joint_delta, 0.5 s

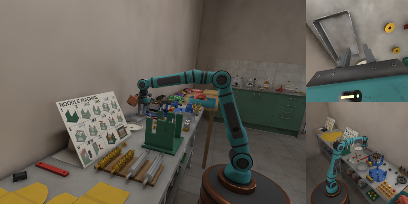R joints -4 17 87 0 75 -77, 824 60 74, 0 0 -100, -99 14 0, 38. Base. Camera 363 1311 455, 28 -94 -21, -95 -30 8

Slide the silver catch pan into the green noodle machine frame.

R500511535500455505500 B500500500
